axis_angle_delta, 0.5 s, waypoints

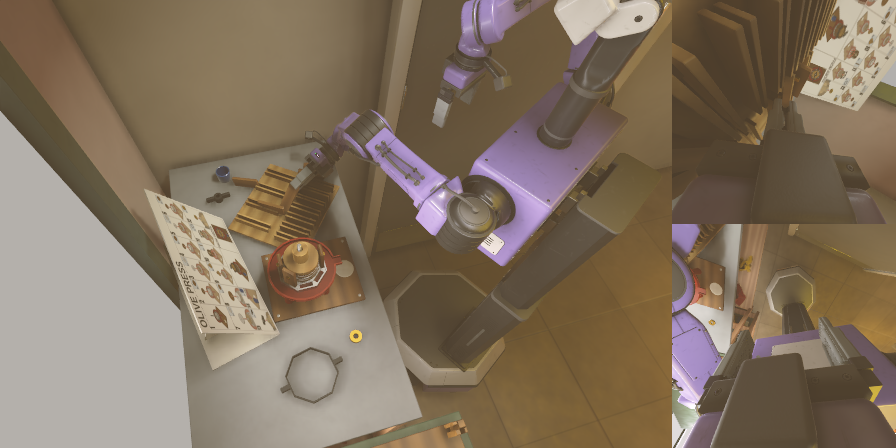R 259 40 432, 0 0 -100, 0 -100 0, 94. L 570 263 59, 13 90 -42, -5 43 90, 8. Base. Camera -37 732 1085, 35 -38 -86, -71 -70 2

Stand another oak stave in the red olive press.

right position: 0.0 0.0 0.0
left position: -0.4 0.5 5.4; rotation: -0.33 -0.62 0.71 4.9; gripper: 0.0
base: 0.0 0.0 0.0
